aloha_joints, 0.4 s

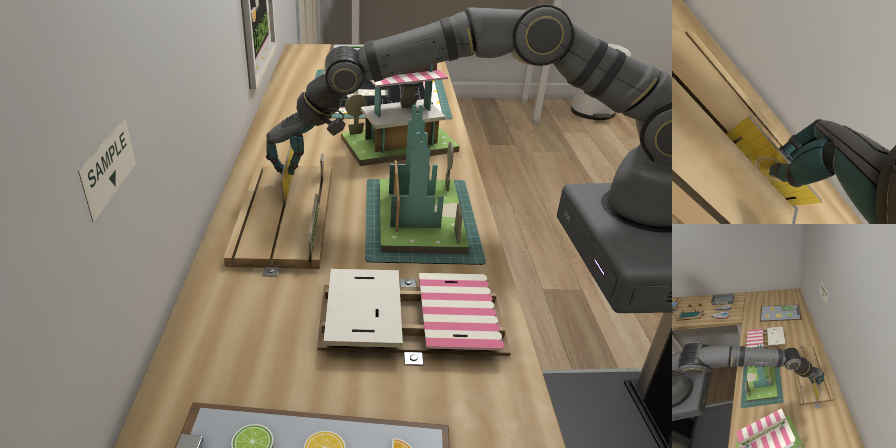R joints 19 54 20 55 -25 37 5, 693 -95 871, 0 -8 -100, 100 -7 0, 0, tips 13 34 104, 17 45 105, 4 46 105. Torso joints 468. Base. Camera 609 879 1385, 0 -84 -55, -100 1 -1
[0.335, 0.943, 0.351, 0.960, -0.438, 0.638, 0.092, 0.00, 0.013, 0.034, 0.104, 0.017, 0.045, 0.105, 0.004, 0.046, 0.105, 0.468, 0.000, 0.000, 0.000]

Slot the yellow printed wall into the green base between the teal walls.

[0.336, 0.912, 0.369, 0.904, -0.419, 0.724, 0.065, 0.00, 0.014, 0.044, 0.101, 0.017, 0.040, 0.103, 0.004, 0.043, 0.104, 0.468, 0.000, 0.000, 0.000]
